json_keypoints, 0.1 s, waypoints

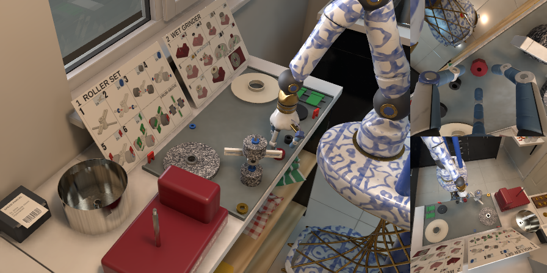R 337 117 928, -1 0 -100, 91 41 -1, 56, tips 0 -36 146, 31 18 146, -31 18 146. Base. Camera -33 1182 1961, 39 -63 -67, -84 -54 1
{"arm": {"points": [338.2, 117.0, 1048.1, 302.6, 101.6, 928.3, 372.0, 133.0, 927.9], "thumb": [0.0, -36.4, 146.1], "index": [31.2, 17.7, 146.3], "middle": [-31.1, 18.3, 146.5]}, "base": [0.0, 0.0, 0.000]}

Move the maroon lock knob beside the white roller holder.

{"arm": {"points": [337.9, 116.8, 1046.3, 302.6, 101.4, 926.3, 372.3, 132.9, 926.2], "index": [31.6, 17.8, 146.3], "middle": [-31.4, 18.5, 146.5]}, "base": [-0.2, 0.1, 0.000]}
